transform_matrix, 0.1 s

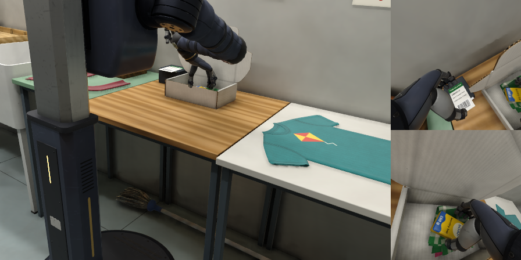R 588 11 55, 0 0 -100, 83 -55 0, 66, tips 15 6 124, 21 87 126, 5 87 125, -13 88 122, -27 88 110. L 669 223 206, -21 -25 -95, -98 5 20, 66, tips 15 -6 124, 21 -87 125, 4 -87 125, -12 -88 122, -28 -90 109. Base. Camera -635 -730 445, 79 48 -39, 54 -84 6
right matrix: 0.550 0.835 0.002 0.588 0.835 -0.550 -0.001 0.011 0.000 0.003 -1.000 0.055; gripper: 0.066; thumb: 0.015 0.006 0.124; index: 0.021 0.087 0.126; middle: 0.005 0.087 0.125; ring: -0.013 0.088 0.122; little: -0.027 0.088 0.110
left matrix: -0.001 -0.978 -0.207 0.669 -0.966 0.055 -0.253 0.223 0.259 0.200 -0.945 0.206; gripper: 0.066; thumb: 0.015 -0.006 0.124; index: 0.021 -0.087 0.125; middle: 0.004 -0.087 0.125; ring: -0.012 -0.088 0.122; little: -0.028 -0.090 0.109
base: 0.000 0.000 0.000

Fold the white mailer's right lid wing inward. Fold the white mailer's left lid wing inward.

right matrix: 0.551 0.835 0.002 0.588 0.835 -0.551 -0.002 0.008 0.000 0.003 -1.000 0.101; thumb: 0.014 0.006 0.124; index: 0.021 0.088 0.126; little: -0.027 0.090 0.109
left matrix: -0.002 -0.978 -0.207 0.669 -0.966 0.055 -0.252 0.223 0.258 0.199 -0.945 0.206; gripper: 0.067; index: 0.021 -0.088 0.125; little: -0.027 -0.090 0.109
